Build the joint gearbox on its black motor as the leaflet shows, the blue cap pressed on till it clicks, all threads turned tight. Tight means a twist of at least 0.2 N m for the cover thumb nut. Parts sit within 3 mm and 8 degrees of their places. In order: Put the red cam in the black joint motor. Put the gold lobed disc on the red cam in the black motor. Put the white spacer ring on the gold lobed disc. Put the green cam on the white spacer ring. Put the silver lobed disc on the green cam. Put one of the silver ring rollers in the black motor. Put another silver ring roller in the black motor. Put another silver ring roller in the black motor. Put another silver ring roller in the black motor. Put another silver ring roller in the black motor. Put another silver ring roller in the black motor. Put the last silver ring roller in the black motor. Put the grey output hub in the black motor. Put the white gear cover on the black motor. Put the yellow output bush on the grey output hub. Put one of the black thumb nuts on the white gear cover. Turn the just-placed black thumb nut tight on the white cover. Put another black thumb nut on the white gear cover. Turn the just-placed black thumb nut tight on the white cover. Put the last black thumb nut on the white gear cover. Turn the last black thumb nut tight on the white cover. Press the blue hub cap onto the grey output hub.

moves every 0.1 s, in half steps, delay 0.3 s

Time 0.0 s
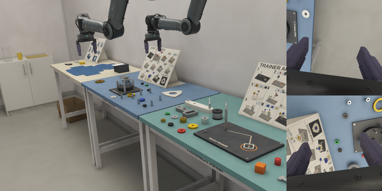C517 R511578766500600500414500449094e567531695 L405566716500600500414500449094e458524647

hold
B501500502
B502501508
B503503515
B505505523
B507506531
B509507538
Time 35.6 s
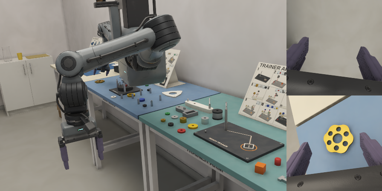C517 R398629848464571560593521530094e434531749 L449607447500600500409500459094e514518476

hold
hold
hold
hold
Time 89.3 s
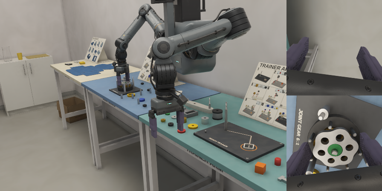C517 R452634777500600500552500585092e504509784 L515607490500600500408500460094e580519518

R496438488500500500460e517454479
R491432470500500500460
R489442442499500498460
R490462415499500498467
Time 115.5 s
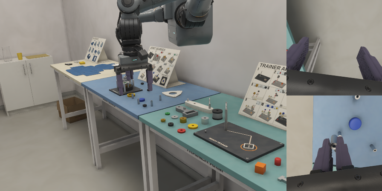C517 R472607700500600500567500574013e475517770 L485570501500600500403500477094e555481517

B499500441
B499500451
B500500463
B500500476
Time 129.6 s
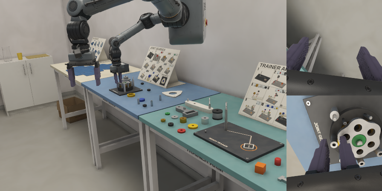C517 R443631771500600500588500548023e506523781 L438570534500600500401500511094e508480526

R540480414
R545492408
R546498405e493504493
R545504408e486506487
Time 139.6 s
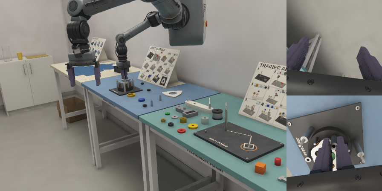C517 R454627787500600500588500548013e518522791 L438570534500600500401500511094e508481526

hold
hold
R500504500
R500506500
R500506500
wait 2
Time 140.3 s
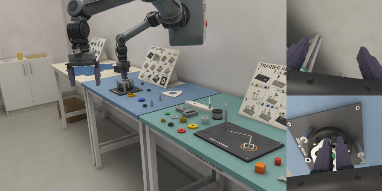C517 R454628787500600500588500548013e518522791 L438570534500600500401500511094e508481526

R499504498
hold
R502504499
hold
R501504502
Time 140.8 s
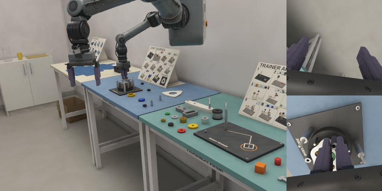C517 R454628787500600500588500548013e517522791 L438570534500600500401500511094e508481526

hold
R500506500
hold
hold
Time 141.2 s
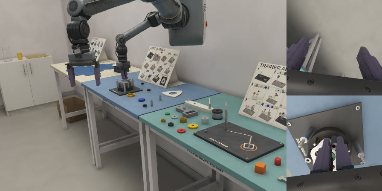C517 R454628787500600500588500548013e518522791 L438570534500600500401500511094e508481526

R500504500
R500500500500500500510
hold
hold
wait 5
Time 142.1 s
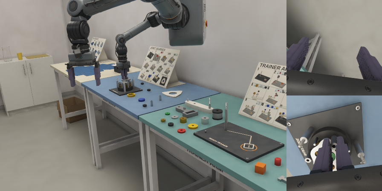C517 R453628787500600500588500548020e517522791 L438570534500600500401500511094e508481526

R500498500
R500494500500500500477
hold
hold
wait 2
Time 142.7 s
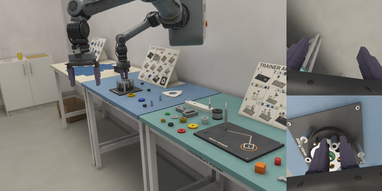C517 R454627787500600500588500548023e518522791 L438570534500600500401500511094e508481526

hold
hold
R499500503
hold
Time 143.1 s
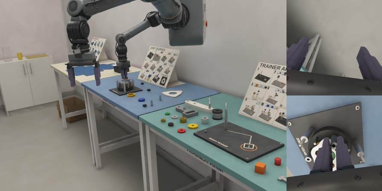C517 R453627787500600500588500548013e518522791 L438570534500600500401500511094e508481526

hold
R499504503
R499506503
R499506503
hold
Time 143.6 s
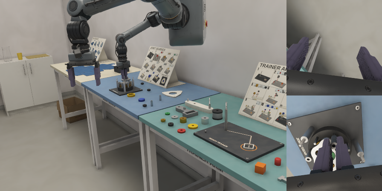C517 R453627787500600500588500548013e518522791 L438570534500600500401500511094e509481526

R498506501
R500506500
hold
hold
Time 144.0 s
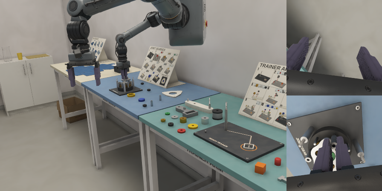C517 R453627787500600499588500548013e517522791 L438570534500600500401500511094e508481526

R501504502
hold
R499504503
R499506503
hold
R500506500
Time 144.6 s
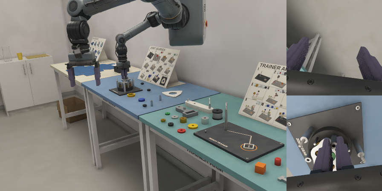C517 R453627787500600500588500548013e518522791 L438570534500600500401500511094e508481526

hold
hold
R500504500
R500500500500500500510
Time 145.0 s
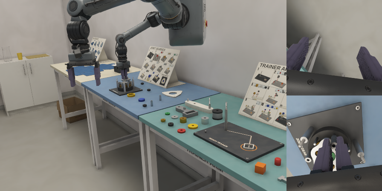C517 R453627787500600500588500548013e517522791 L438570534500600500401500511094e508481526

hold
hold
hold
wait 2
R500498500
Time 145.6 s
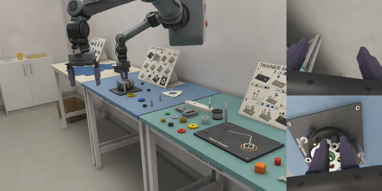C517 R453627787500600500588500548023e517522791 L438570534500600500401500511094e508481526

R500496500500500500477
hold
hold
hold
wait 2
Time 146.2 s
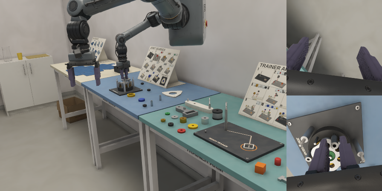C517 R453627787500600500588500548023e518522791 L438570534500600500401500511094e508481526

hold
R499500503
hold
R499502503
R499504503
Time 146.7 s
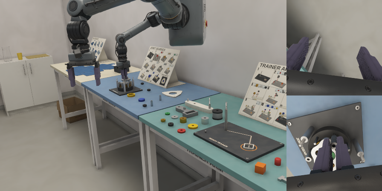C517 R453627787500600500588500548013e518522791 L438570534500600500401500511094e508481526

R499506503
R499506503
R498506501
hold
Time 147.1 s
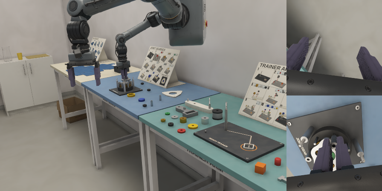C517 R454627787501600499588500548013e518522791 L438570534500600500401500511094e508481526

R499506498
R502504499
hold
R503504501
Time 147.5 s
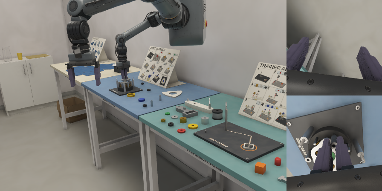C517 R453627787501600499588500548013e517522791 L438570534500600500401500511094e508481526

R501504502
R499504503
R499506503
R500506500
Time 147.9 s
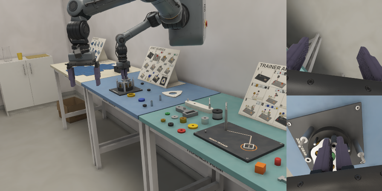C517 R454627787500600500588500548013e518522791 L438570534500600500401500511094e508481526

hold
hold
R500504500
R500500500500500500510
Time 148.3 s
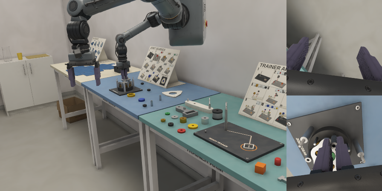C517 R453627787501600499588500548013e517522791 L438570534500600500401500511094e508481526

hold
hold
hold
hold
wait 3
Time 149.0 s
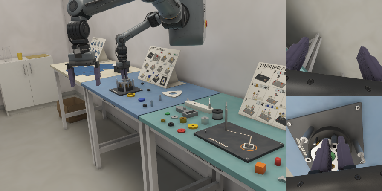C517 R453627787500600499588500548023e517522791 L438570534500600500401500511094e508481526

hold
R500500500500500500477
hold
hold
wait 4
